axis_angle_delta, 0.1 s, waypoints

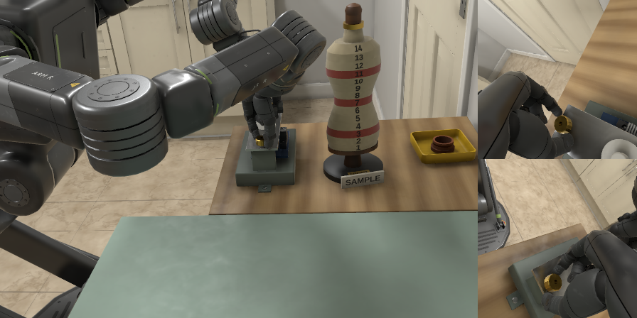R 465 -85 98, 0 0 -100, -56 83 0, 14, tips 15 26 125, 15 68 125, 6 44 74, -10 40 66, -22 39 60. L 465 73 98, 0 0 -100, -59 -81 0, 14, tips 15 -27 124, 15 -68 126, 6 -43 74, -10 -40 66, -21 -39 60. Base. Camera 559 -919 518, -15 86 -48, 99 11 -10

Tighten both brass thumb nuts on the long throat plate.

right position: 0.0 0.1 0.0; rotation: 0.01 0.01 1.00 7.8; gripper: 0.7; thumb: 0.0 0.8 -0.1; index: 0.1 -0.3 -0.1; middle: 0.0 0.0 0.0; ring: 0.0 0.0 0.0; little: 0.0 0.0 0.0
left position: 0.0 0.1 0.1; rotation: 0.00 -0.02 1.00 7.8; gripper: 0.0; thumb: 0.0 -0.7 -0.1; index: 0.1 1.1 -0.2; middle: 0.0 0.1 0.0; ring: 0.0 0.0 -0.1; little: 0.0 0.0 0.0
base: 0.0 0.0 0.0
